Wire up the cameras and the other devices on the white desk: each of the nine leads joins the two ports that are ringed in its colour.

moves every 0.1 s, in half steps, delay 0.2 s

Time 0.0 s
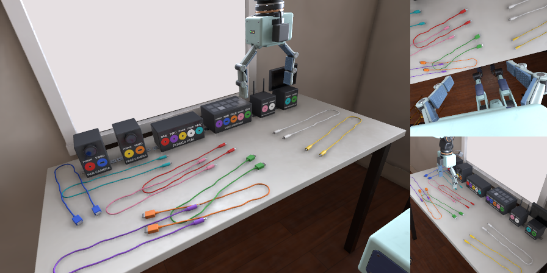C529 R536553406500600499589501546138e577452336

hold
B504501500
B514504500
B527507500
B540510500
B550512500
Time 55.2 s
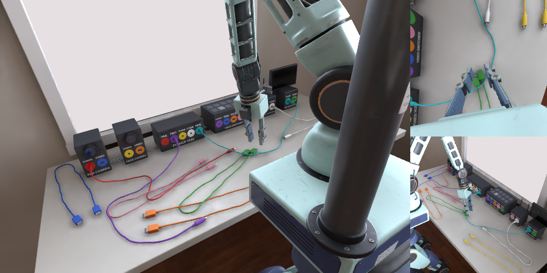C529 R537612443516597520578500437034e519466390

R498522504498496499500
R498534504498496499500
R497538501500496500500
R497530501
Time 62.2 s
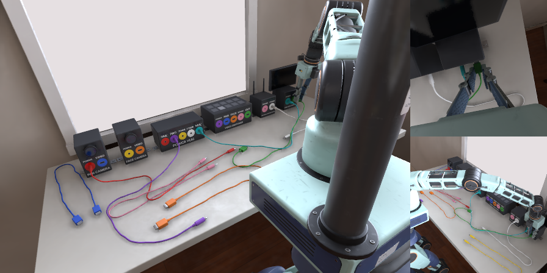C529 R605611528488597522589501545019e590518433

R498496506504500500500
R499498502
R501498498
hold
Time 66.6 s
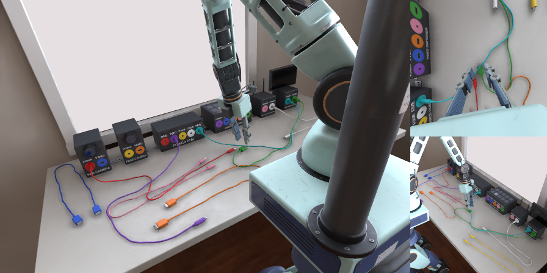C529 R524612446519597518570500429027e508471386

R467528455498502499500
R479534472
R490530487
R497522497
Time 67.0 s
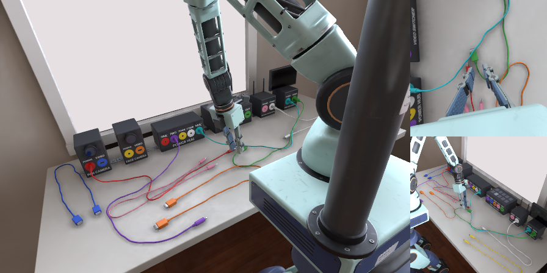C529 R517617437519597517569499428026e502473381

R505510509
R507502518
R512502523
R516502524
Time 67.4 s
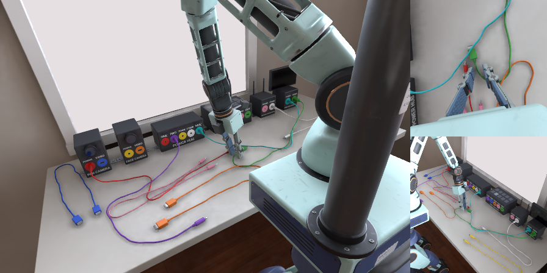C529 R517621437519597517570499428026e500476383

R522502525
R523502523
R521502518
R516502513
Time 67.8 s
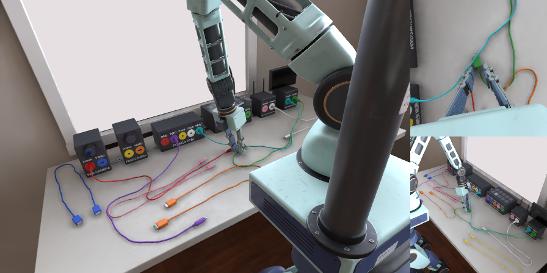C529 R521621442519597517570499428026e503477388

R509502508
hold
R501502503
hold
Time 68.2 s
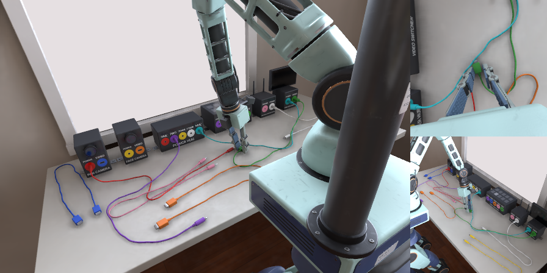C529 R523621445519597517570499428026e505477391

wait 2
R502494501500496500500
R502490501500492500500
R499494502500488500500
R499502502500484500500
R500508500
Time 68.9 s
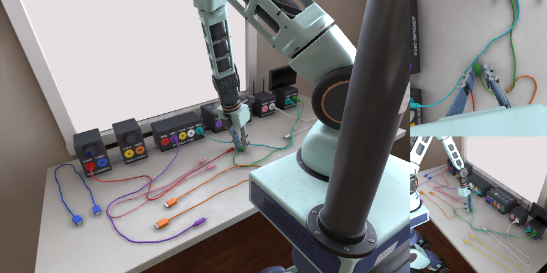C529 R524620445518597517572499430026e506475390

R500510500500496500500
R500508500
hold
hold
